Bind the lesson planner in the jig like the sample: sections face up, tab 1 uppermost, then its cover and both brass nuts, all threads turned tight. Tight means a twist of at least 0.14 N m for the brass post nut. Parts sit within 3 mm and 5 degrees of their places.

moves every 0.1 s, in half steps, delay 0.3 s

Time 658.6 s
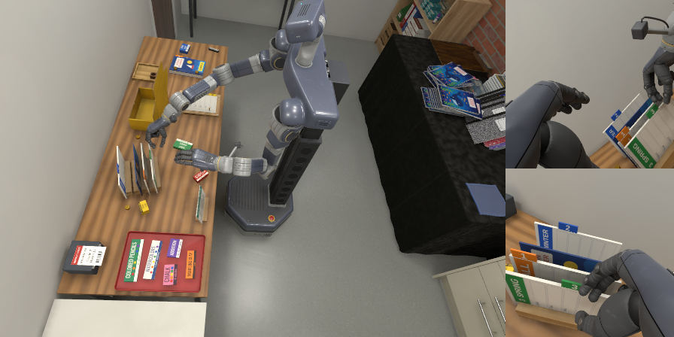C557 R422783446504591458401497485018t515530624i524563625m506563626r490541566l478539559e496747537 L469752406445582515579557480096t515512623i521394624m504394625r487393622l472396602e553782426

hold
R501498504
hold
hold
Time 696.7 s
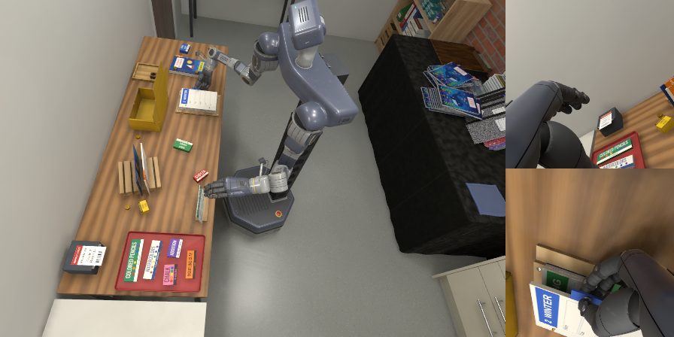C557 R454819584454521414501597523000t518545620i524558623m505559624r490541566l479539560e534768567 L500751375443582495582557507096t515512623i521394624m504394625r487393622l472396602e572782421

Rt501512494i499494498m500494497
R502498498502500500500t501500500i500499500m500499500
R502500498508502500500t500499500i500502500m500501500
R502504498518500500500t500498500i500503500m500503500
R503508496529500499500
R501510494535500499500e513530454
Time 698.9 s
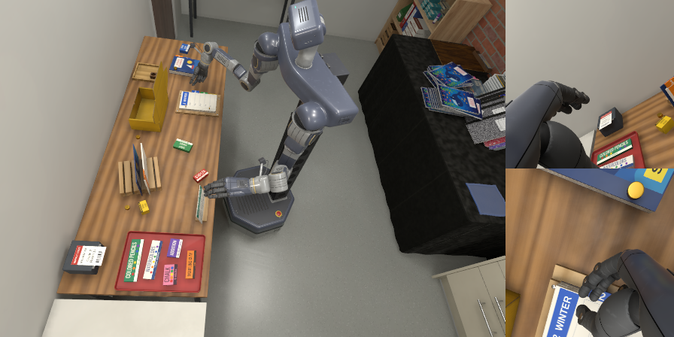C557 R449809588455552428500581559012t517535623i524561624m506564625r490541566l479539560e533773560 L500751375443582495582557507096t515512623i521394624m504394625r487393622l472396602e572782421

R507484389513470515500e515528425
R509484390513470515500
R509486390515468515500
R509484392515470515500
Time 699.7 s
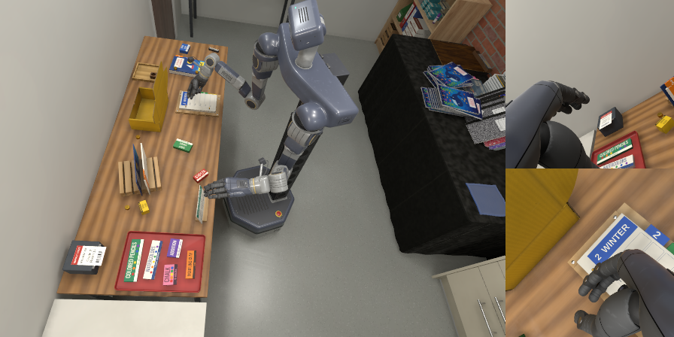C557 R452798543476562426458563566017t516531624i524563626m506563625r490541566l479539560e542782534 L500751374443582495582557507096t515512623i521394624m504394625r487393622l472396602e571782421

R499484390513468515500
R495484391513470515500
R486484393515470515500
R480486394516470513500e456498559
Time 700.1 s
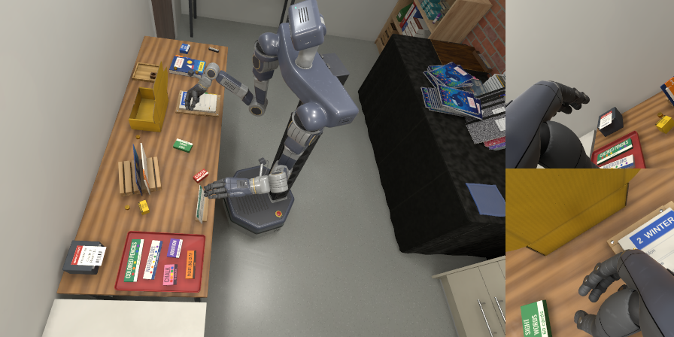C557 R453795519486569429438550561017t516531624i524563626m506563625r490541566l479539560e547783524 L500751374443582495582557507096t515512623i521394624m504394625r487393622l472396602e571782421

R476486395516470513500e426490577
R469486398516470513500
R462486401514470513500
R458486402514472513500
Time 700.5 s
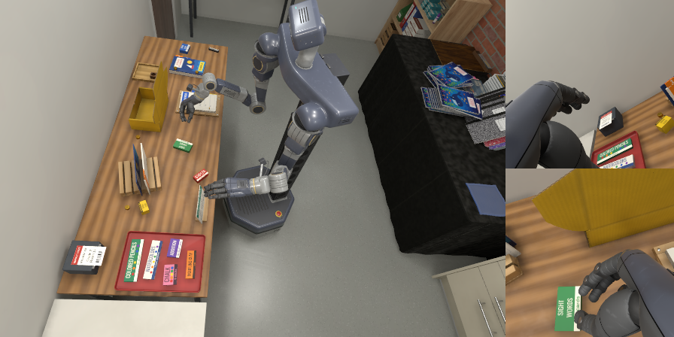C557 R451792495494576435420535549017t516531624i524563626m506563625r490541566l479539560e542782530 L500752374443582495582557507096t515512623i521394624m504394625r487393622l472396602e571782421

R454486401513472515500
R452484401513472515500
R452484401514472513500
R452484401514472513500e403440457
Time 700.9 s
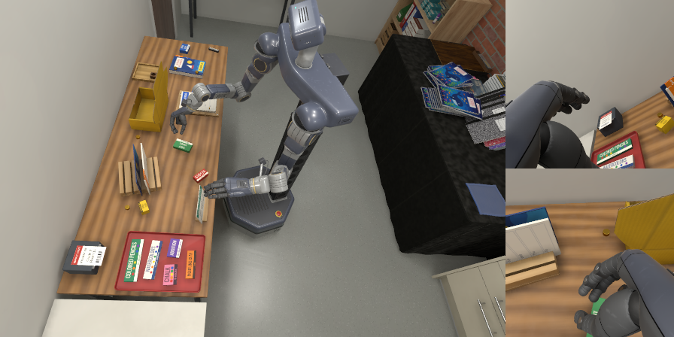C557 R443790473500583444408522533017t516531624i524563626m506563625r490541566l479539560e518776542 L500751374443582495582557507096t515512623i521394624m504394625r487393622l472396602e572782421

R450484403513472515500e413438446
R450484403513472515500e427438435
R452484403514472513500e439438425
R452484403514472513500e451436417
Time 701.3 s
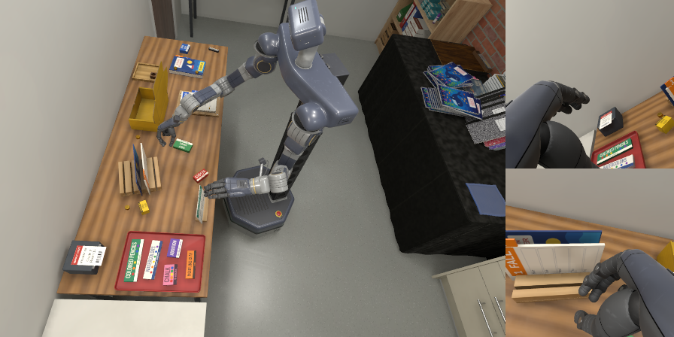C557 R432787450503589455401510513017t516531624i524563626m506563625r490541566l479539560e495765535 L500752374443582495582557507096t515512623i521394624m504394625r487393622l472396602e572782421

R453484407514474513500e464436413
R456484414512476512500e476438412
R466488434508480510500e488450426
R478490457505486507500
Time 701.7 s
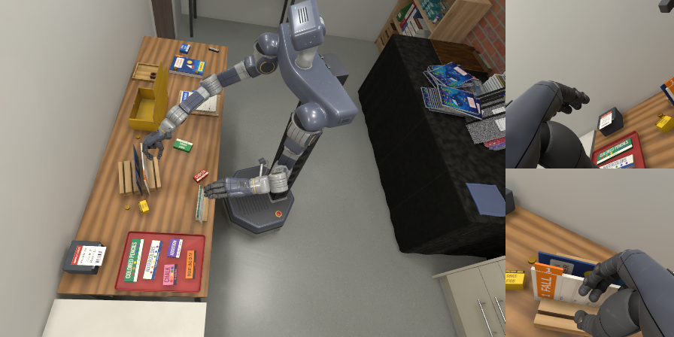C557 R422784429503594466400500492017t516531624i524563626m506563625r490541566l479539560e481751519 L500752374443582495582557507096t515512623i521394624m504394625r487393622l472396602e572783421

R487494481501494504500
hold
hold
hold
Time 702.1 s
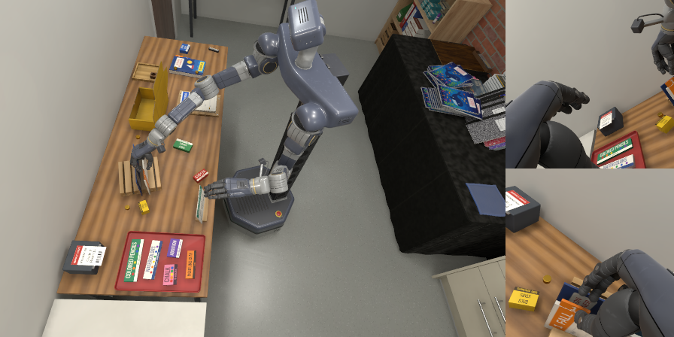C557 R414782413501596474403494476017t516531624i524563626m506563625r490541566l479539560e478740503 L500752374443582495582557507096t515512623i521394624m504394625r487393622l472396602e572782421

hold
hold
R501500504
hold
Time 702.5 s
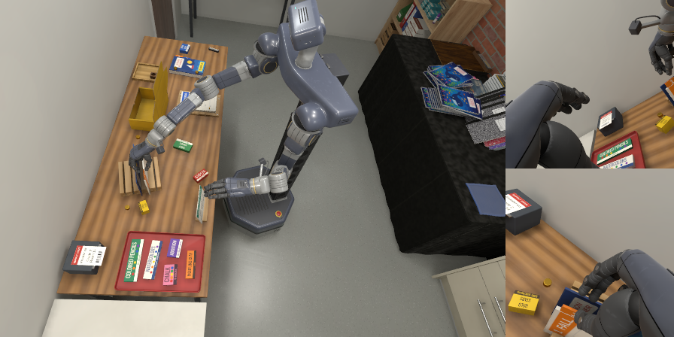C557 R414782413500596473403493476017t516531624i524563626m506563625r490541566l479539560e478740503 L500752374443582495582557507096t515512623i521394624m504394625r487393622l472396602e572782421

R501500504
hold
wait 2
R502518502
R500536500
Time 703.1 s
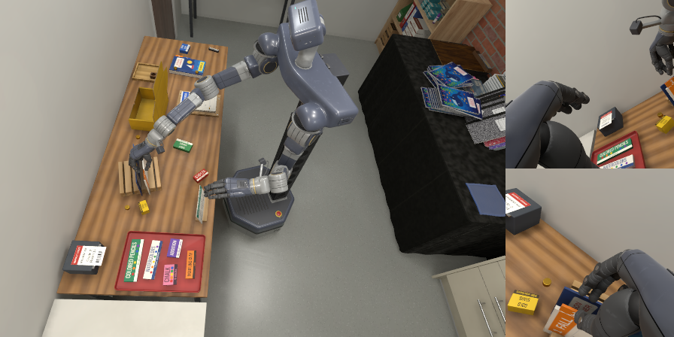C557 R413782413500596473403493476017t516531624i524563626m506563625r490541566l479539560e478740503 L500752374443582495582557507096t515512623i521394624m504394625r487393622l472396602e572782421

R502538500
R502530500500500502500
R502526502
R502522502
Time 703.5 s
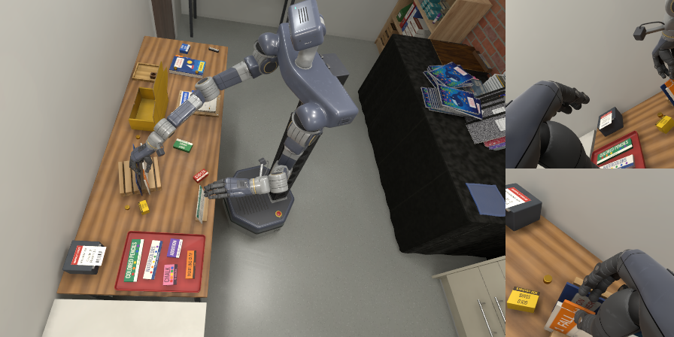C557 R413787413500596473403493476017t516531624i524563626m506563625r490541566l479539560e479741502 L500752374443582495582557507096t515512623i521394624m504394625r487393622l472396602e572782421

R502512502
hold
hold
hold
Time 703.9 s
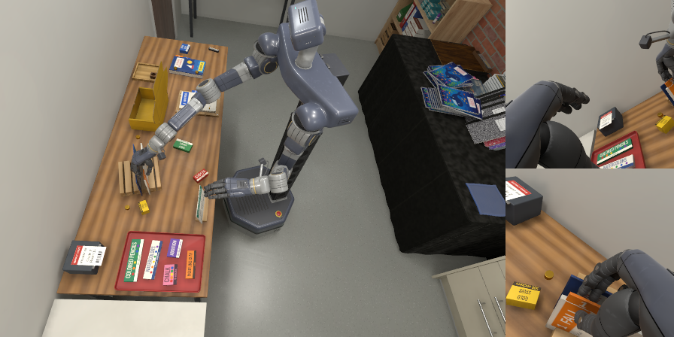C557 R413793413499596473403493476017t516531624i524563626m506563625r490541566l479539560e480743501 L500752374443582495582557507096t515512623i521394624m504394625r487393622l472396602e572782421

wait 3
R504496503
hold
R502498502
hold
Rt500507500i497495500m498494501
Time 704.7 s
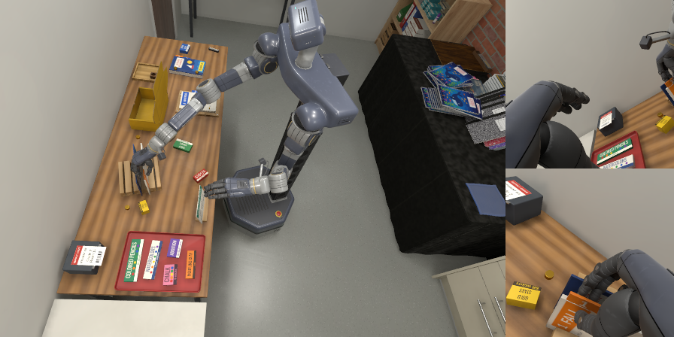C557 R413793413499596473403493476017t516531624i524563626m506563625r490541566l479539560e480743501 L500752374443582495582557507096t515512623i521394624m504394625r487393622l472396602e572782421

Rt503521494i497489496m498489495
Rt504527489i498489496m499489495
Rt505526487i499489495m501489494
Rt504525486i500489495m501490494
Rt504525485
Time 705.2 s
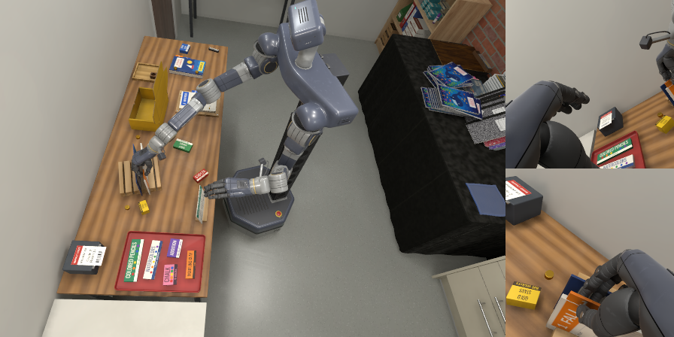C557 R413793413499596473403493476001t517541623i521556624m504557623r490541566l479539560e480743501 L500752374443582495582557507096t515512623i521394624m504394625r487393622l472396602e572782421

Rt503525485
hold
hold
Rt503524486
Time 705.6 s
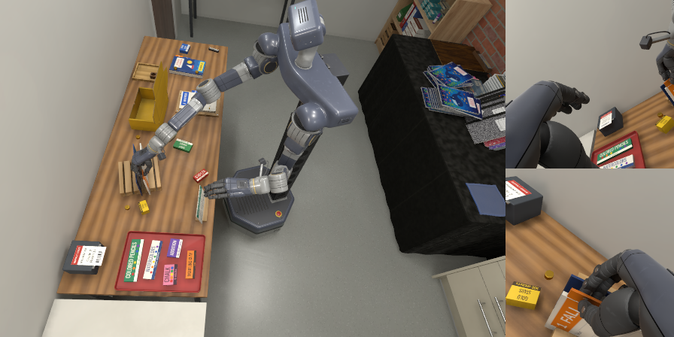C557 R413793413499596473403492476000t518543621i523556624m505558623r490541566l479539560e480743501 L500752374443582495582557507096t515512623i521394624m504394625r487393622l472396602e572782421

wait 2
R504480503
R504460503
R502446500
R502442500
R502428500e483468503
R502412502
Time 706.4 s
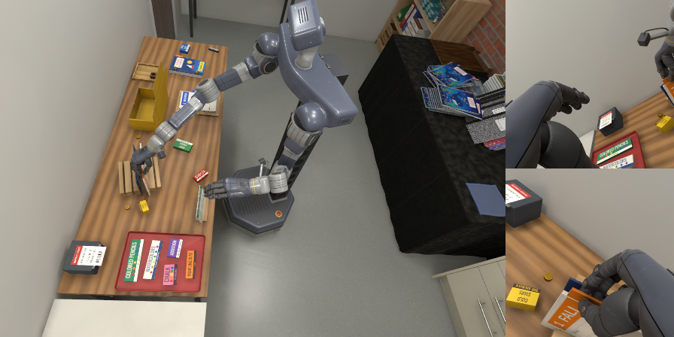C557 R413789413499596473403492476000t518544621i523556624m505557622r490541566l479539560e480743502 L500752374443582495582557507096t515512623i521394624m504394625r487393622l472396602e572782421

R502400502
R503396505500500498500
R508400514499504496500
R511414529496508491500e485466515
